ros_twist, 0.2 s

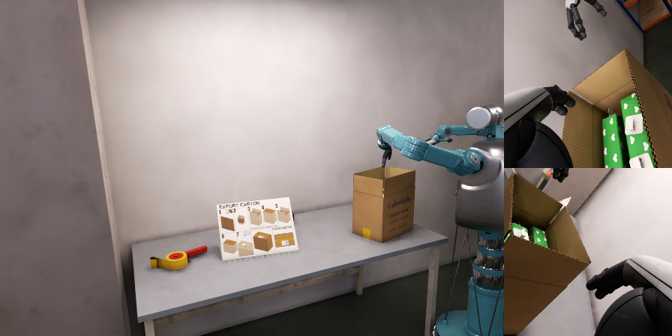R 481 -134 1169, 12 19 -97, 59 78 22, 96, tips 16 -12 123, 24 106 124, 6 107 126. L 443 284 1201, 13 0 -99, -45 89 -6, 96, tips 15 36 106, 21 -130 107, 4 -130 108. Base. Camera -690 1908 1607, 82 -54 -21, -56 -83 -5

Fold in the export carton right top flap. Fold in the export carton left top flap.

right_twist: {linear: {x: 0.099, y: 0.106, z: -0.106}, angular: {x: 0.10, y: -0.07, z: 0.56}}
right_gripper: {position: 0.096}
right_thumb: {thumb_x: 0.000, thumb_y: 0.000, thumb_z: 0.000}
right_index: {index_x: 0.000, index_y: 0.000, index_z: 0.000}
right_middle: {middle_x: 0.000, middle_y: 0.000, middle_z: 0.000}
left_twist: {linear: {x: 0.060, y: 0.044, z: -0.073}, angular: {x: 0.11, y: -0.05, z: -0.71}}
left_gripper: {position: 0.096}
left_thumb: {thumb_x: 0.000, thumb_y: 0.000, thumb_z: 0.000}
left_index: {index_x: 0.000, index_y: 0.000, index_z: 0.000}
left_middle: {middle_x: 0.000, middle_y: 0.000, middle_z: 0.000}
cmd_vel: {linear: {x: 0.000, y: 0.000}, angular: {z: 0.00}}
